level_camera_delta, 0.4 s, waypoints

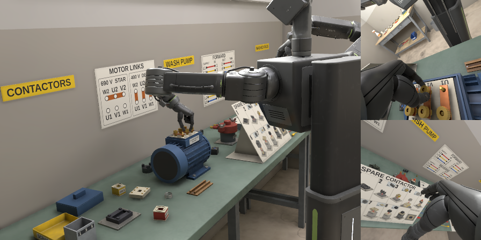R 467 167 1652, 0 100 0, -50 0 86, 81, tips 13 -10 103, 18 89 104, 3 90 105, -11 90 102, -24 88 86. L 2 400 1491, 0 100 1, -100 0 6, 5, tips 12 -27 104, 14 -52 106, 6 -38 53, -8 -35 47, -18 -35 43. Base. Camera 599, -2 23 97, 100 7 0

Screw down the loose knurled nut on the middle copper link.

R500500500500500500500 L500500501499494500500t500501500i500499500m500500500r500500500l500500500 B500500500
